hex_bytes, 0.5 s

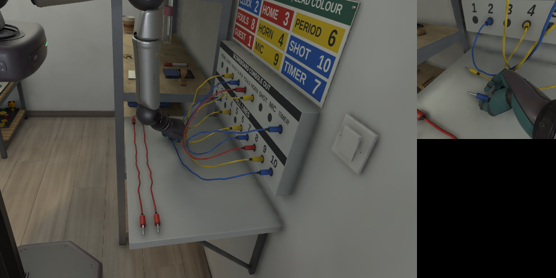R -69 584 992, -20 82 54, 94 0 34, 13, tips 15 27 124, 15 67 125, 6 44 74, -10 40 66, -21 39 59. Base. Camera 607, 7 51 86, 99 -13 0

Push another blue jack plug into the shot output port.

7E18038407FA7FF80BE738048327F38137CB7F2800800800800800800800800800800800800
